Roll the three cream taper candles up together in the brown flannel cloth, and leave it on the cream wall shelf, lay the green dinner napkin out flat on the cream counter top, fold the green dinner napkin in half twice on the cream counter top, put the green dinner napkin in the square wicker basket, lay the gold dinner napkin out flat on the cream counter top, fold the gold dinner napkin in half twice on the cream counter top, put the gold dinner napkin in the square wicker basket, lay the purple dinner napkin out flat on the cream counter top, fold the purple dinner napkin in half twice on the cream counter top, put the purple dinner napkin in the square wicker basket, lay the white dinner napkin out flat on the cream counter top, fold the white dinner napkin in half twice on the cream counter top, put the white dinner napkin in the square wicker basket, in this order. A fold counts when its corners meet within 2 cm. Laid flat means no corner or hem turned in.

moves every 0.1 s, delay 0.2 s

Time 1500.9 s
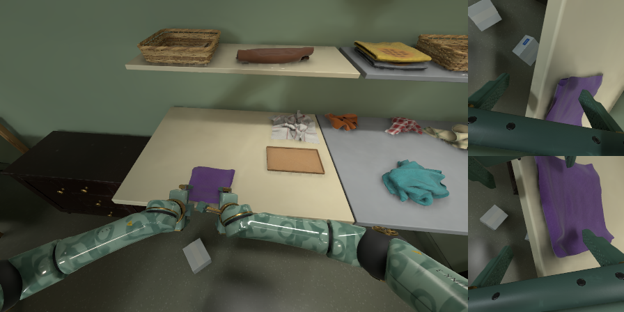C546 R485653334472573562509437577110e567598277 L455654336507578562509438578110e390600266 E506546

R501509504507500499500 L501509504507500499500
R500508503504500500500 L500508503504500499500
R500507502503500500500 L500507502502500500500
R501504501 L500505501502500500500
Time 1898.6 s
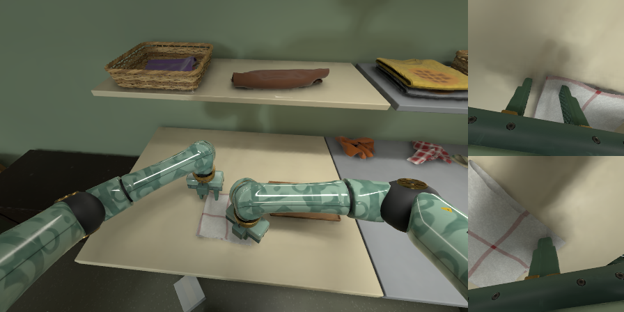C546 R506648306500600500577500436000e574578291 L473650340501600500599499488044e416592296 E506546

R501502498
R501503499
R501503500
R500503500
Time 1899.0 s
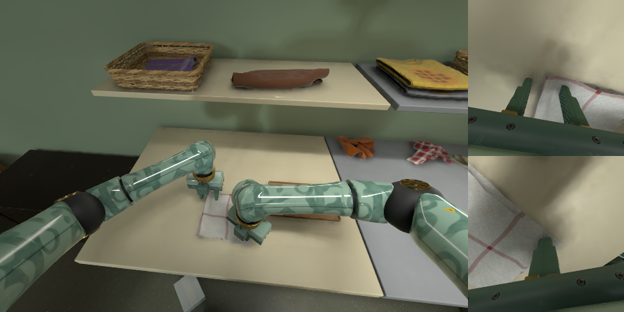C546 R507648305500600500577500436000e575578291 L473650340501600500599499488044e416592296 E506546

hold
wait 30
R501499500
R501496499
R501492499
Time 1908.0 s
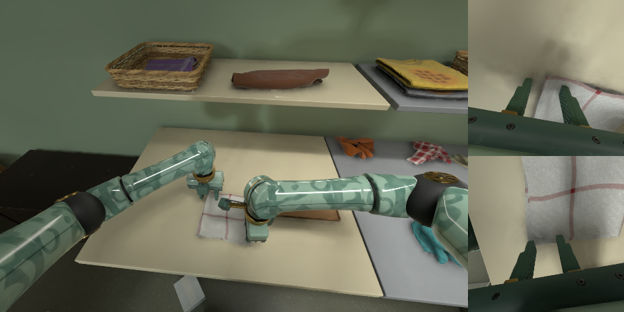C546 R507644308490599505495494600033e582573291 L473650340501600500599499488044e416592296 E506546

R499501501501485496497
R500501502501487496500
R500501502500489497500
R500502501500493498500
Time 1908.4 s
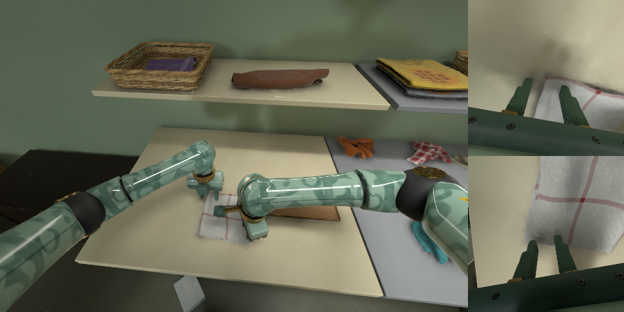C546 R507644309496600504470495595027e578571293 L473650340501600500599499488044e416592296 E506546

R500503500
R500505499500499500500
R500505499
R500505500
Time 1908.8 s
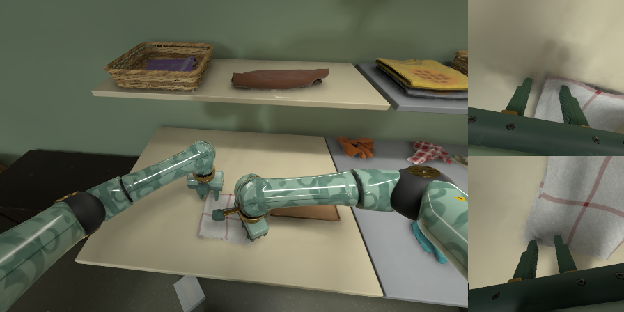C546 R507645309498600504462496592027e576571293 L473650340501600500599499488044e416592296 E506546

R500504500
hold
hold
R500500500
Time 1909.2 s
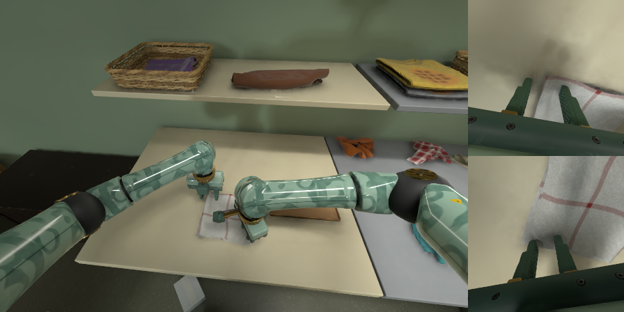C546 R507647309498600504462496592027e576573293 L473650340501600500599499488044e416592296 E506546

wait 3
R500501500
R500503500
R500504500
R500503500
R500501500500500500497
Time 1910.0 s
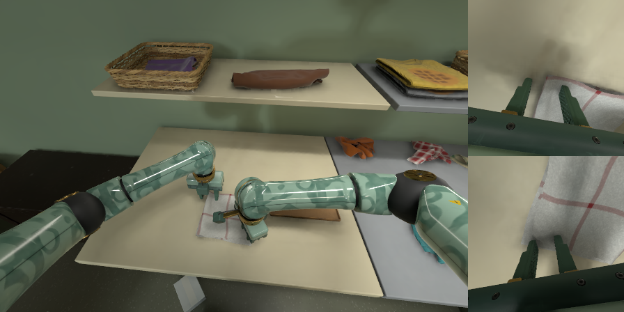C546 R507649309498600504462496592027e576573293 L473650340501600500599499488044e416592296 E506546

R500501500500500500510
R500501500500500500504
hold
hold
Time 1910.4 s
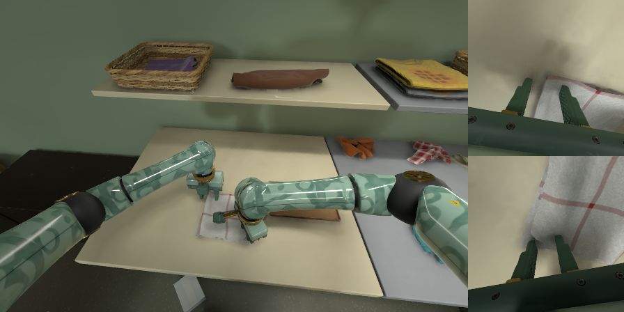C546 R507649309498600504462496592036e576574293 L473650340501600500599499488044e416592296 E506546

hold
R500501499
R501501498500500500505
hold
R501501498
R501501498
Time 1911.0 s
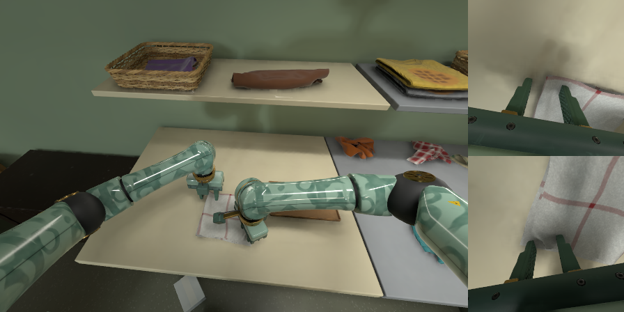C546 R507649309498600504462496592033e576574292 L473650340501600500599499488044e416592296 E506546

R501501497500500499504
hold
R501501498500500500503
R502500498
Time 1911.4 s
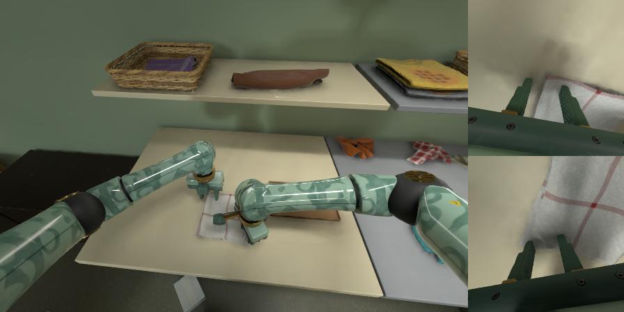C546 R507649308498600504462496592037e576574292 L473650340501600500599499488044e416592296 E506546

hold
R501501499
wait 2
R501499499500500500503
R501496499
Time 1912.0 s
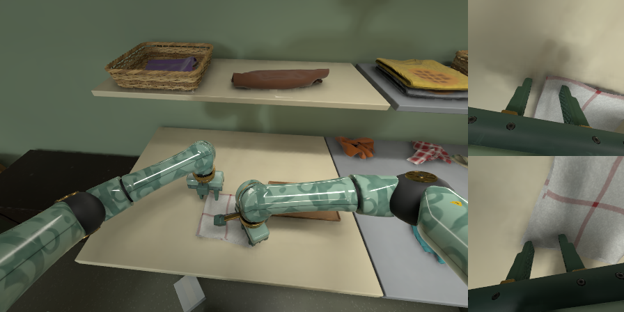C546 R508649307498600504462496592040e576574292 L473650340501600500599499488044e416592296 E506546

R500494500
R500493500
R500493500500503500500
R500495499500506500500
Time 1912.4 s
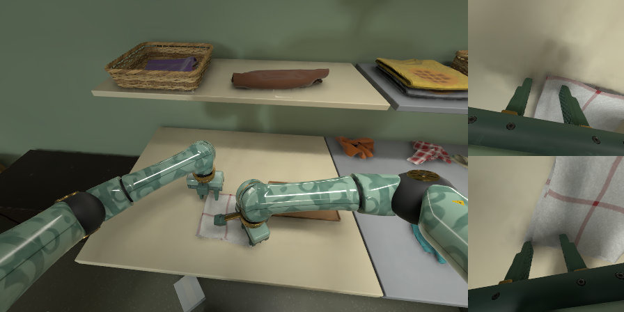C546 R508648307498600504462496592043e577573292 L473650340501600500599499488044e416592296 E506546

R499496498500509501500
R499496498499512502500
R500496497499515502500
R500497496499517502500
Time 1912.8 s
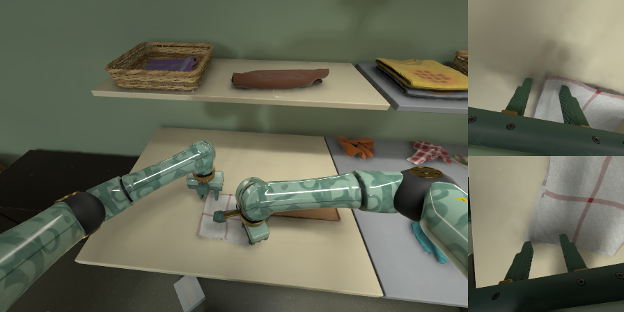C546 R508645307498600504469495595043e577572293 L473650340501600500599499488044e416592296 E506546

R499497496499518502500
R499497496499519502500
R500497495499519503500
R500498495499519503500
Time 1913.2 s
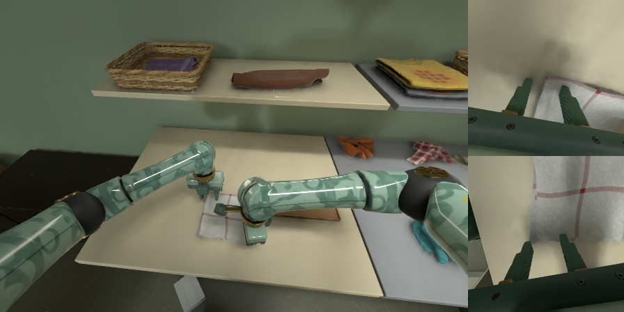C546 R507644305495600504494496600043e579571293 L473650340501600500599499488044e416592296 E506546

R500498496499518502500
R499498496499517502500
R499498497499516502500
R500499497499514502503
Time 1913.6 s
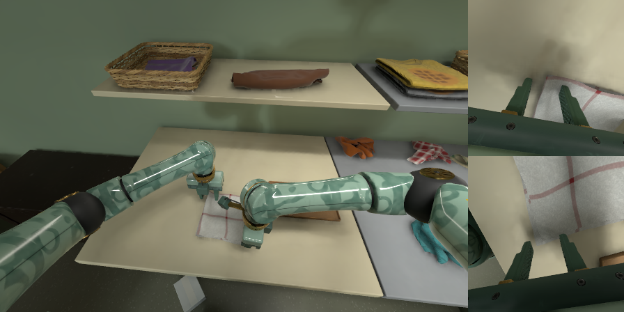C546 R507643303493600504522498597043e580571292 L473650340501600500599499488044e416592296 E506546

R500500498499510501500
R500500499500507501500
hold
R500499500500501500500
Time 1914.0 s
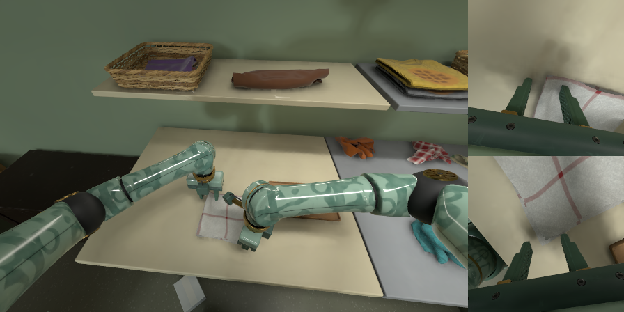C546 R507642302491599504542500591046e581572291 L473650340501600500599499488044e416592296 E506546

hold
hold
hold
hold
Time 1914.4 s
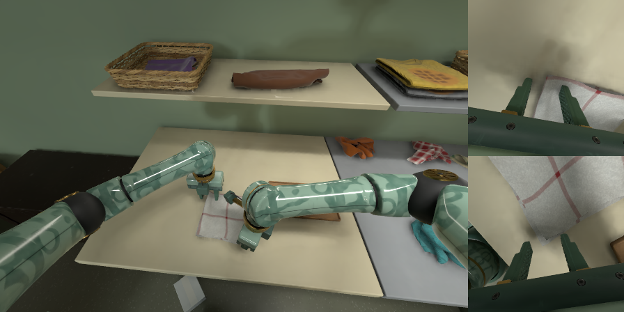C546 R507642302491599505545500589046e582572291 L473650340501600500599499488044e416592296 E506546

R499500500500504500500
R498500500500509500500
R497500500500512500500
R495499501501514501500
R494499501501515501500
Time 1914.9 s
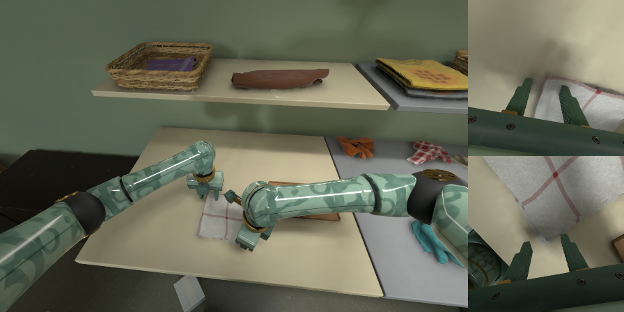C546 R507642302491599505550500586046e581572292 L473650340501600500599499488044e416592296 E506546

R493499501500517500500
R492499501500518500500
R492498501501518500500
R491498501501519500500e490504501
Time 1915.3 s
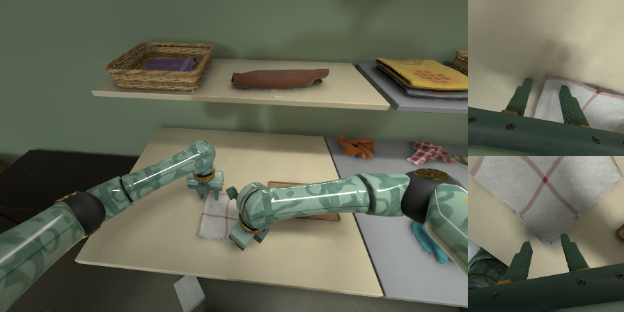C546 R504642303492599508569500572046e578572292 L473650340501600500599499488044e416592296 E506546

R491499502501519501500e490504501
R491499501501519501500
R492498502501519500500
R493499501500517500500
